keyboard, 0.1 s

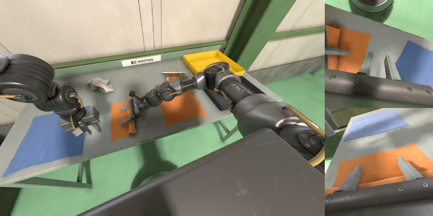R -225 503 344, -87 43 -24, -27 0 96, 90. L -298 432 215, 1 100 0, -93 1 -37, 30. Base. Head -22 52. Camera 524, 0 79 62, 100 0 0

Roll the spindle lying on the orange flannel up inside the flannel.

R> a2 f1 s1
